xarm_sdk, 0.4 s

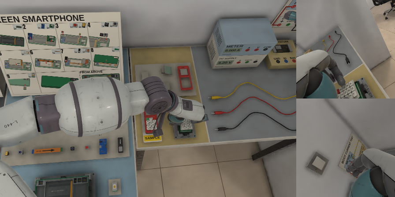R 634 -364 423, 91 25 -34, 16 -95 -27, 119, tips 21 -14 152, 30 130 154, 6 130 155. L 544 -92 39, 4 -9 -100, 14 99 -8, 16, tips 25 -32 134, 26 -82 135, 9 -56 79. Camera 296 160 861, 40 -15 -90, -23 -97 6
right.set_servo_cartesian([634.0, -363.7, 422.8, -142.0, -64.2, -25.6])
right.set_gripper_position(850)
right.move_thumb(21.3, -13.6, 151.9)
right.move_index(29.9, 129.6, 153.6)
right.move_middle(5.7, 130.2, 154.5)
left.set_servo_cartesian([544.4, -92.5, 39.4, -175.3, 3.0, 172.3])
left.set_gripper_position(117)
left.move_thumb(24.8, -32.1, 133.9)
left.move_index(26.2, -82.1, 135.4)
left.move_middle(8.7, -55.8, 78.9)

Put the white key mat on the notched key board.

right.set_servo_cartesian([634.3, -363.9, 422.4, -142.0, -64.1, -25.6])
right.move_thumb(21.2, -13.5, 151.9)
left.set_servo_cartesian([545.4, -92.2, 30.9, -176.9, 2.9, 172.8])
left.set_gripper_position(9)
left.move_thumb(25.7, -43.8, 129.4)
left.move_index(27.8, -71.2, 131.0)
left.move_middle(8.5, -55.0, 79.4)
